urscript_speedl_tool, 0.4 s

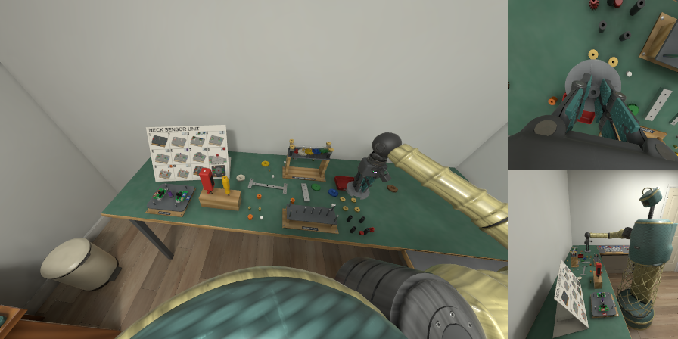R 486 600 510, 0 100 -1, -100 1 8, 18. Base. Head -24 44. Camera 724, 0 69 72, 100 0 0

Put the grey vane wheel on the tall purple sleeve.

speedl(in_tool([-0.082, 0.221, -0.012, 0.00, 0.00, -0.09]), a=5)
rq_move(255)
set_base([0.000, 0.000, 0.000])
set_head([0.00, 0.00])
